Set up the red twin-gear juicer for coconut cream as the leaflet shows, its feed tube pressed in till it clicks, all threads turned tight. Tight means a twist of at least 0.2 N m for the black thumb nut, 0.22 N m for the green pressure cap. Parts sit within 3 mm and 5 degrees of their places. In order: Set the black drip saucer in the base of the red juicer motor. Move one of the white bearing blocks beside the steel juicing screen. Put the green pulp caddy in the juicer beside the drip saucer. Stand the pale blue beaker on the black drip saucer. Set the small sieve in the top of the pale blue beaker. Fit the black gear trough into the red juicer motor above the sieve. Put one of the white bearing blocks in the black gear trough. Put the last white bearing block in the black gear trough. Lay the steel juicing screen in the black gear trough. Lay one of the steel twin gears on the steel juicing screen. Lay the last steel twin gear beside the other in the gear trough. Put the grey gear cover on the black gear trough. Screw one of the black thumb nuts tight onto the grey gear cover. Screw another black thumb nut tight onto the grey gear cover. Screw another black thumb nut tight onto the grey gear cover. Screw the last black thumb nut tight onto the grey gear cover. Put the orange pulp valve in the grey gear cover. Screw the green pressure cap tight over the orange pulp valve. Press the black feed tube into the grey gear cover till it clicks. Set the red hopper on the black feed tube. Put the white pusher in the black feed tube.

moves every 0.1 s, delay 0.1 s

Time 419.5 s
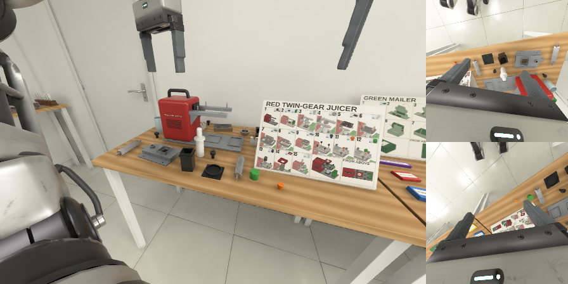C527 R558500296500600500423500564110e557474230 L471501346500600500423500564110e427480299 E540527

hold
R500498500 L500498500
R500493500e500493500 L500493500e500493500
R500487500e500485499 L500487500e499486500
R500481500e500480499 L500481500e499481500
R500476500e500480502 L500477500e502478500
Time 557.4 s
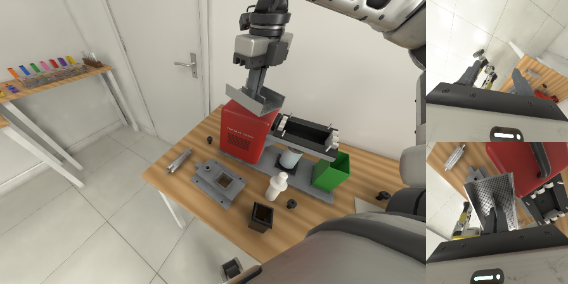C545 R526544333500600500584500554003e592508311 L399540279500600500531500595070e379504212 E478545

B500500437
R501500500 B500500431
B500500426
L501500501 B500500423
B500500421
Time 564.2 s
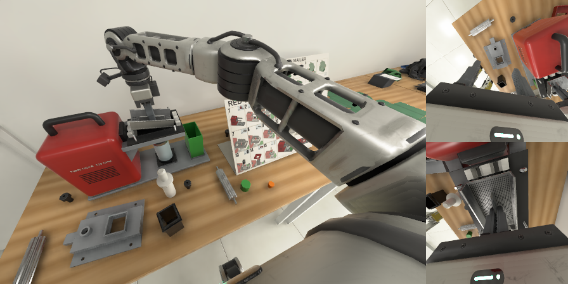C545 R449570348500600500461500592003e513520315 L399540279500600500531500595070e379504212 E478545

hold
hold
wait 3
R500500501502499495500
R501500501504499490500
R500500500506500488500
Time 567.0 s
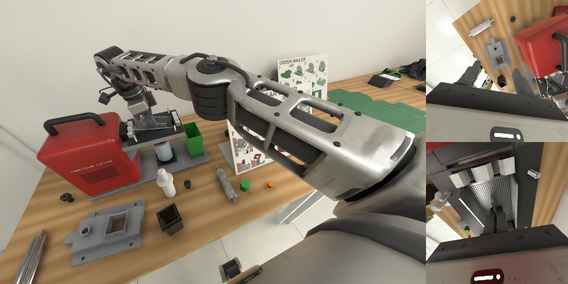C545 R449581349517598508461500592003e501526308 L399540279500600500531500595070e378504212 E478545

hold
R500506500
R500497500
R500488499
R500479499
R500475499
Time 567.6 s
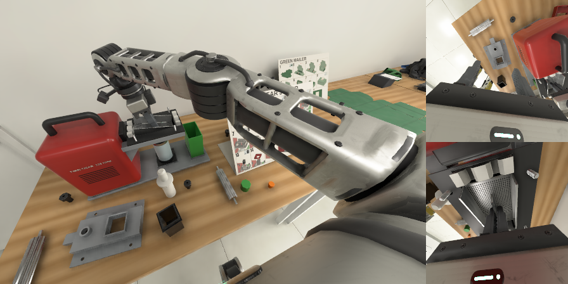C545 R449577348519598507461501592003e501524306 L399540279500600500531500595070e379504212 E478545

R500478500
R500487500
R500495500
hold
hold
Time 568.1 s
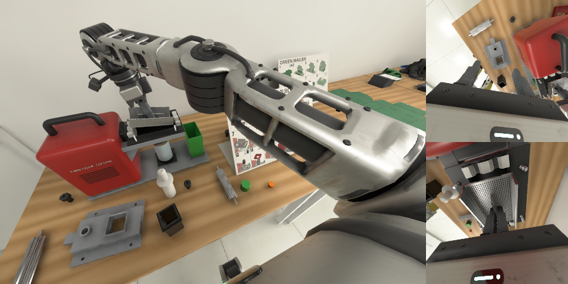C545 R449570348519598508461500592003e500521305 L399540279500600500531500595070e379504212 E478545

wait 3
R501489499
R503478499500501500500
R511473496500503500500
R520474492500505500500
R527474491500507500500
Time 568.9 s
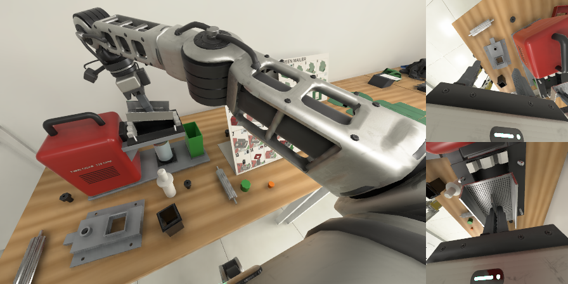C545 R453561347519598508463500593003e508514311 L399541279500600500531500595070e379504212 E478545

R537476486500510500500e549479524
R546478482500512500500e558473520
R553486480499514500500e561474515
R555496479499516500500e560478509
R546507482499513500500e551487505
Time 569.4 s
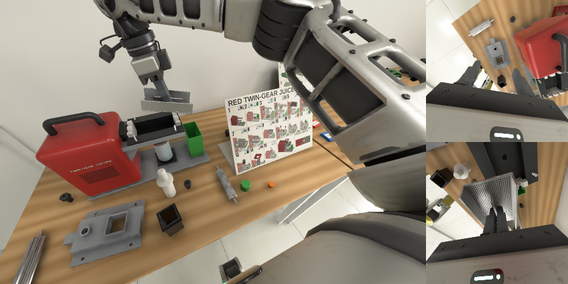C545 R475551338519598504483499599003e538502320 L399540279500600500531500595070e379504212 E478545

R533513486499509500500
R517511492
hold
hold
hold
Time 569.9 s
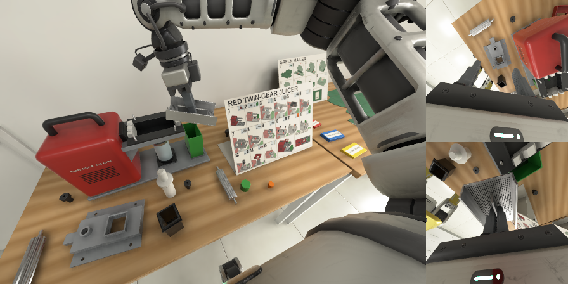C545 R487555334520598501494500600003e547501321 L399540279500600500531500595070e379504212 E478545

B500500501
B500500509
B500500525
L499500499 B500500542
B500500555
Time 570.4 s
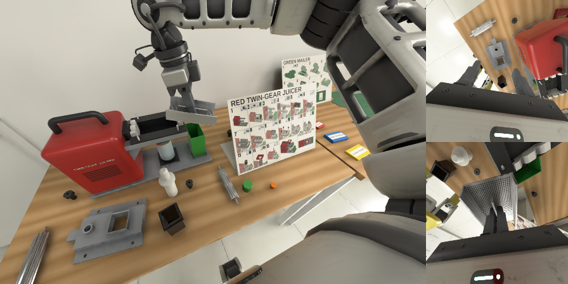C545 R487555334520598501494500600003e547501321 L399540279500600500531500595070e379504212 E478545

L499500499 B500500561
R499500500 L500500499 B500500560
B500500552
B500500538
R501499500 B500500519
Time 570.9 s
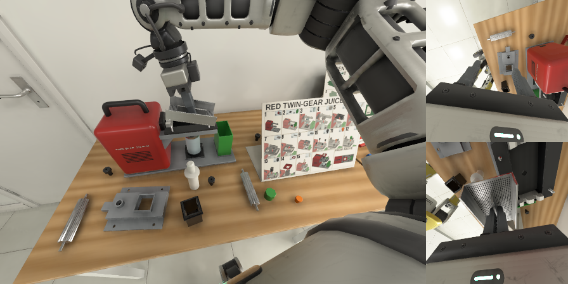C545 R487555334520598501494500600003e547501321 L399540278500600500531500595070e379504212 E478545

R502499500 L501500501
L501500502
hold
hold
hold
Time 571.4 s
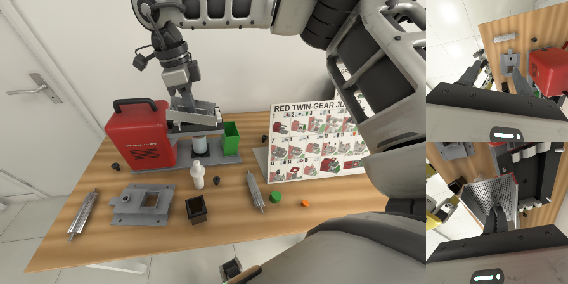C545 R487555334520598501494500600003e547501321 L399540279500600500531500595070e379504212 E478545

hold
hold
E513500
E539500
E572500
E598500
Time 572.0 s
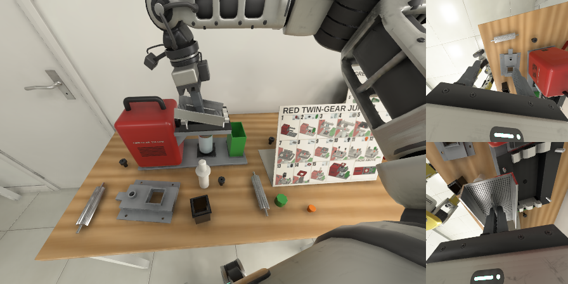C545 R501555335520598499507500600003e559501314 L406540292500600500543500590070e378504228 E485545

E606500
E592500
E561500
hold
hold
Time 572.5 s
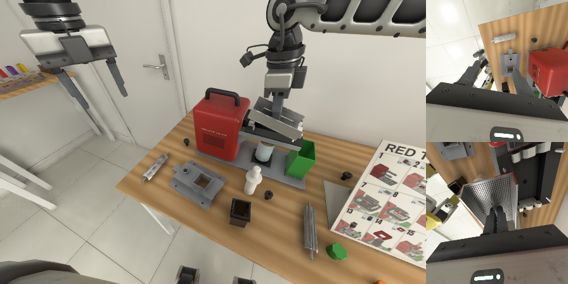C545 R546555325517598491549500587003e590501281 L442540326500600500577500564070e389504280 E511545

hold
hold
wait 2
R507501510499499497500
R514503521497498494500
R521509532495497492500
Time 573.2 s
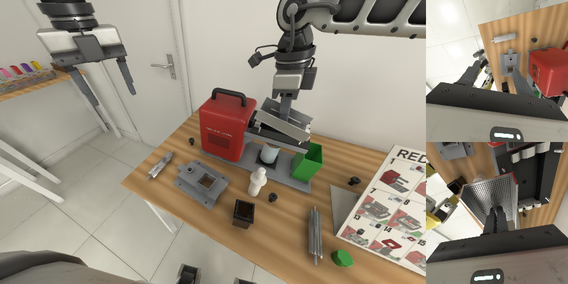C545 R548556327520597490549499587003e587502283 L443540326500600500578500563070e389504281 E511545

R525515538495496490500
R524520535496496490500
R520523528497497492500
R512523517499498495500
R504521507
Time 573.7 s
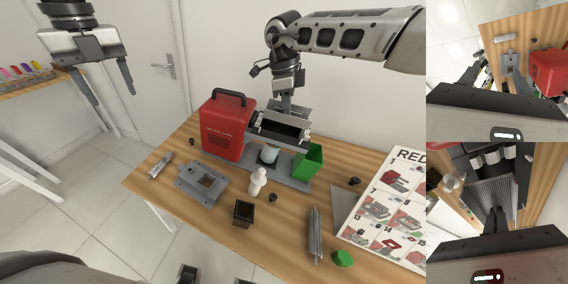C545 R560565344535592483544500590003e575511291 L443540326500600500578500563070e390504281 E511545

R501512502
R500504500
hold
hold
hold
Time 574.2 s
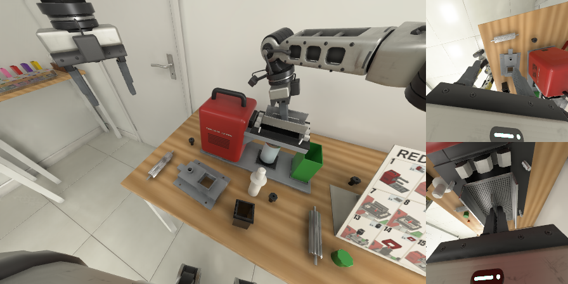C545 R560570345536592484543499590003e575513291 L443540326500600500578500563070e389504281 E511545

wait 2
R500501500
R500504501
R500507501
R499508500
R499513499
R500520500
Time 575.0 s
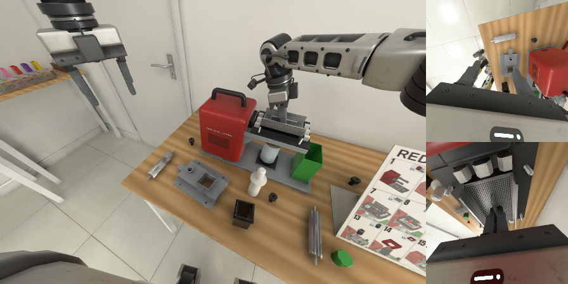C545 R560574345536592484543499590003e575515291 L443540326500600500578500563070e389504281 E511545

R501523500
R500521500
R500515500
R500507500
R499502500
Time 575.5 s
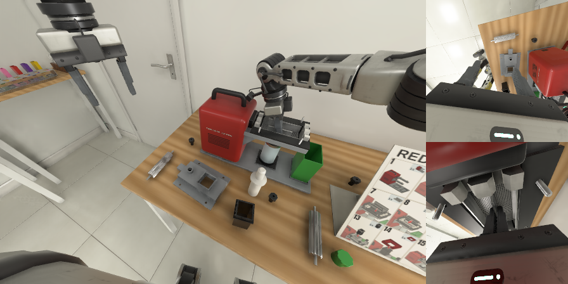C545 R560583345536592484543499590003e575520292 L443540326500600500578500563070e389504281 E511545

hold
hold
R500501500500500500513 L501515503500507500482
R500499500 L501532507500516500500
R500488500 L501549510500525500500
R500475500 L502558512500530500500
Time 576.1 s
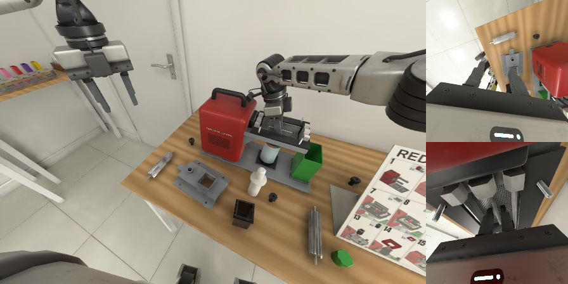C545 R560582345536592484543499590016e575519292 L443553329500600500589500545052e389509283 E511545

R500467500 L502564512500534500500e500517508
R502466498500501501500 L501565512500535500500e503516510
R506467490501504503500 L502565512501534500500e505517512
R512468480502508505500 L502565512501533500500e508517514
R519467470504512507500e543476474 L502565512501531499500
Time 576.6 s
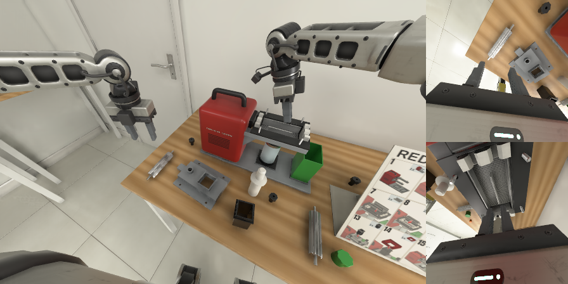C545 R563564341531593483548499588016e582509288 L444588335500600499599500484052e391518289 E511545

R524466463505515508500 L502563511501528499500
R525467459506516508500 L501553508501519500500
R525469458506517509500 L501539504500509500500
R527472458506517509500 L501521502
R529477457507517508500 L500507501501501500500
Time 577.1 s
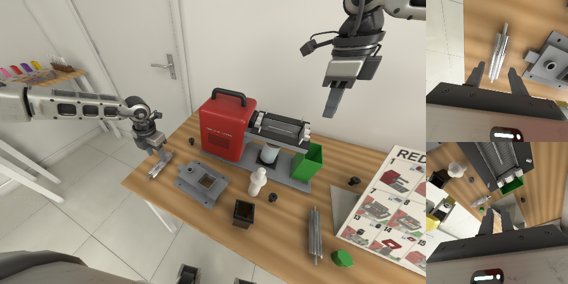C545 R578546318510599490574499568016e608501266 L445612339500600499590500455052e396526296 E511545

R530482455507516507500
R529487455506515506500
R524492463505512505500
R518496473504509503500
R510499486502505501500
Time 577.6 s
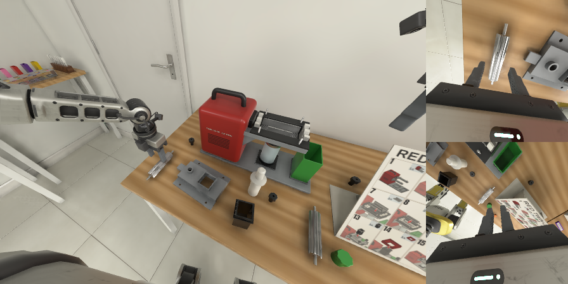C545 R590541299500600500587500550016e624507240 L445612339500600500589500455052e396526296 E511545

R503500496500502500500 L500500500
hold
hold
L501508500500499500500
L501516500
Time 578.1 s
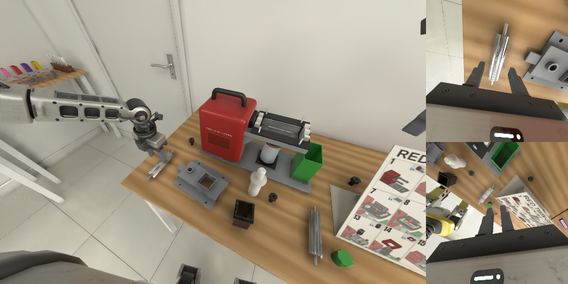C545 R591541298500600499587500549016e625507239 L445613339500600500590500456052e397526296 E511545

R500500500 L501524500
L500526500
L500519500
L500508500
L500502500
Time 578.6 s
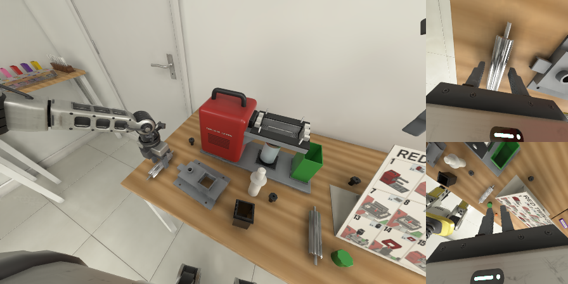C545 R591541298500600499587500549016e625507239 L445624339500600500590500456052e399531298 E511545

hold
hold
L500500500500500500460
L500500500500500500460
L500500500500500500460
L500500501500500500490
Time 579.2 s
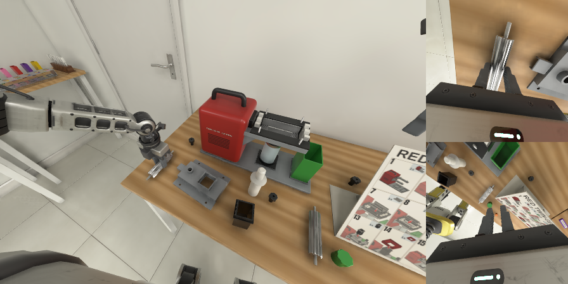C545 R591541298500600499587500549016e625507239 L445624339500600500590500456030e399531298 E511545

L500500501500500500490
L500500501500500500490
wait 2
L501488500500501500500
L503476498500504500500
L512462495500511500500
L519452489500519500500e498479497
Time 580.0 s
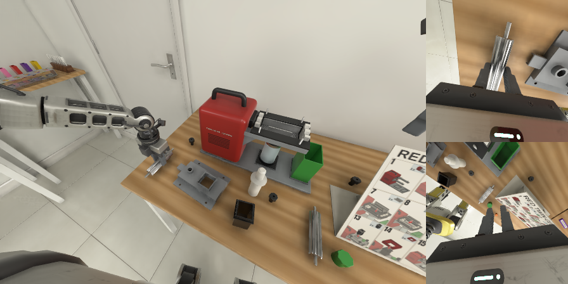C545 R591540298500600499587500549016e625507239 L448613337500600500584500446030e398528297 E511545

L525447487500524500500e500477498
L526448485500526500500e502479499
L527451485500528500500e505480501
L527452485500528500500e508480503
L528453484499528500500e510480504
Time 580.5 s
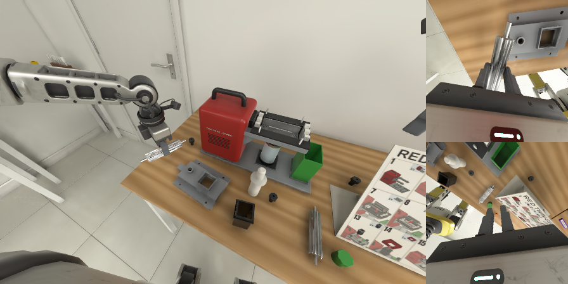C545 R591540298500600499587500549016e625507239 L461589330500600500552500415030e399516297 E511545

L530453483499528500500e513479505
L532454482500527500500e516479506
L533456482500525500500e519479507
L528465484500521500500e518483506
L520476489500516499500e514488504
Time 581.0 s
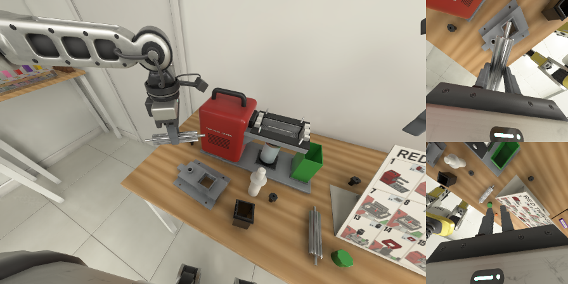C545 R591540298500600499587500549016e625507239 L477566321499600500507500400030e408506300 E511545

L510487494500509499500
hold
hold
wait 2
B500500499
B500500490
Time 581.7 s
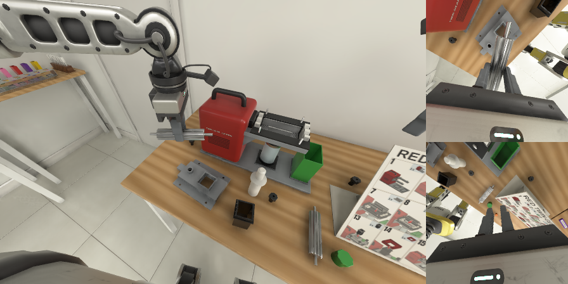C545 R591541298500600499587500549016e625507239 L479564320500600500499500400030e410504301 E511545

B500500473
R501500499 L502498500 B500500455
B500500444
R501500499 B500500440
R501500499 B500500443
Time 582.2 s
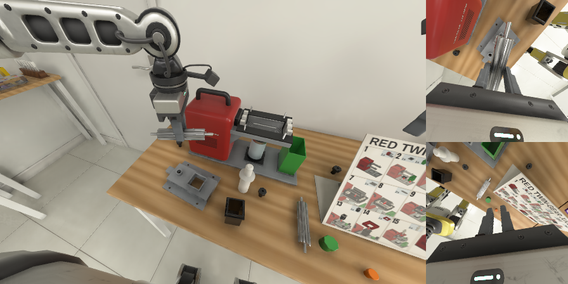C545 R591541298500600499587500549016e625507239 L480564320500600500499500400030e410504301 E511545

B500500453
R500500500 B500500469
hold
R498500501 L498498500
hold
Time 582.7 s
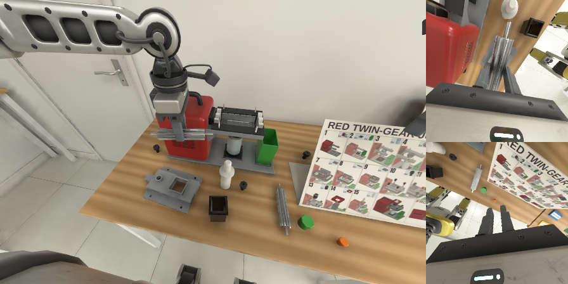C545 R591541298500600499587500549016e625507239 L479564320500600500499500400030e410504301 E511545

hold
hold
E497500
E478500
E449500
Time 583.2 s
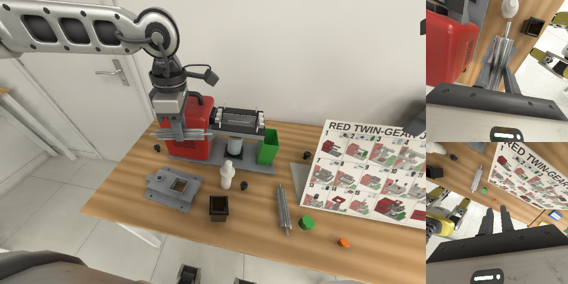C545 R589541300500600499586500551016e625507242 L477564319500600500501500400030e408504299 E510545

E420500
E407500
E416500
E444500
hold
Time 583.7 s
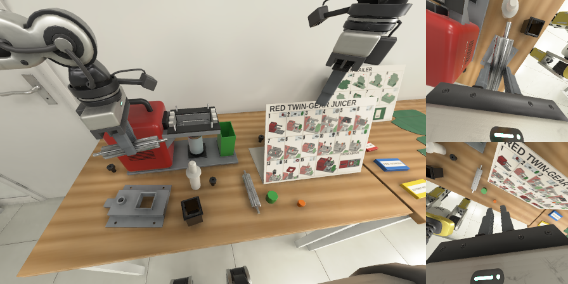C545 R553541329501600500558500581016e609507290 L443564302500600500541500409030e388504256 E486545

hold
hold
hold
hold
hold
L509494508501501500500
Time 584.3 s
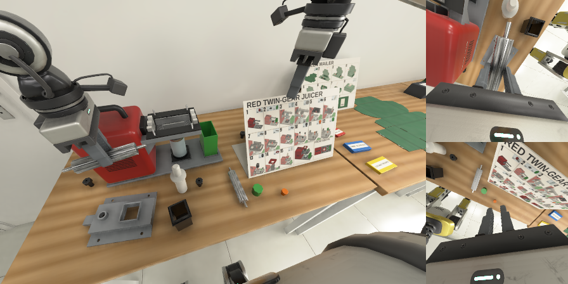C545 R549541331501600500555500583016e607507294 L440564300500600500545500411030e387504251 E484545

L519489517502502501500
L531486527503503502500
L538485535504503502500
L539488542505504502500
L535492547505505502500
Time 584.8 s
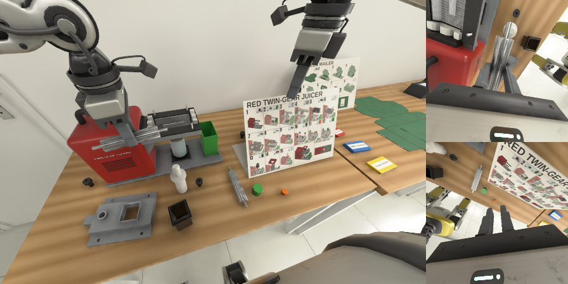C545 R549541331501600500555500583016e607507294 L456558316497600505540506408030e402500267 E484545

L526498553506505502500e540501529
L516503557506505501500e536506525
L506507559506505501500e533512523
L498511558506504502500e531517521
L495514551505503502500e528519518
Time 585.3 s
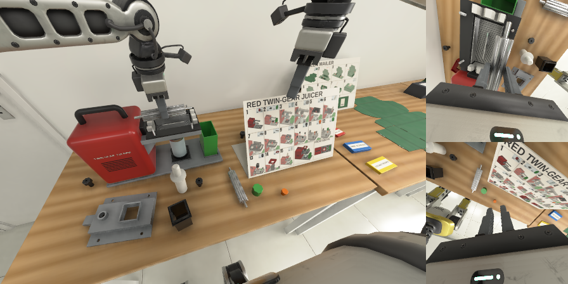C545 R549541331501600500555500583016e607507294 L463562349495599516531516406030e422505281 E484545

L495516540504503501500e524518515
L497517523
L498517509
L498510502
hold
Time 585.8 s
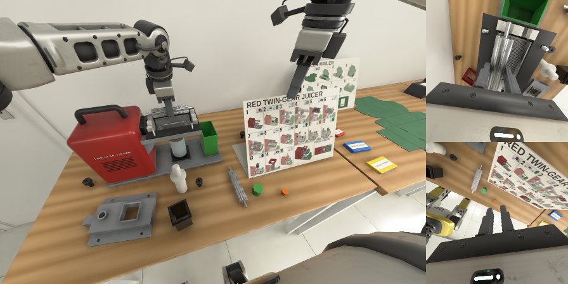C545 R549541331501600500555500583016e607507294 L463570357495598518528519406030e428513285 E484545

hold
hold
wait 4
L500502500500500501500
L500506500
L500508500
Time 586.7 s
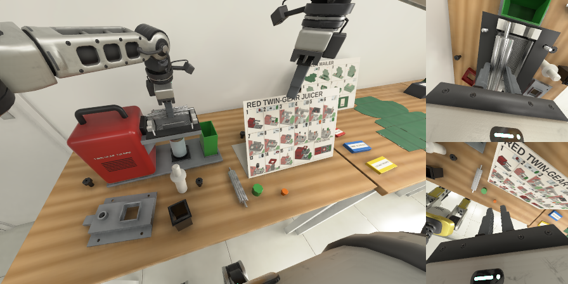C545 R549541331501600500555500583016e607507294 L462572357494598518528519406030e428513286 E484545

L500507500
L500507499
L500508499
L500506500
L500504500
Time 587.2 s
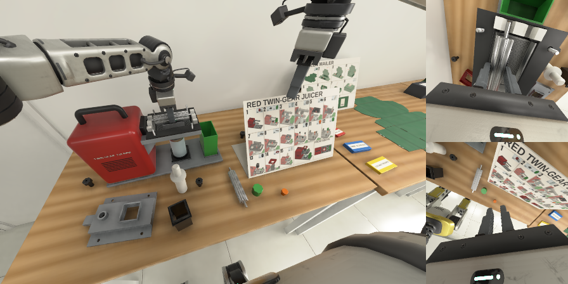C545 R549541331501600500555500583016e607507294 L462577357494598518528519406030e428516286 E484545

hold
hold
hold
R494511496500504500536 L500500500500501500510
R488525492500509500500 L500498500500501500504
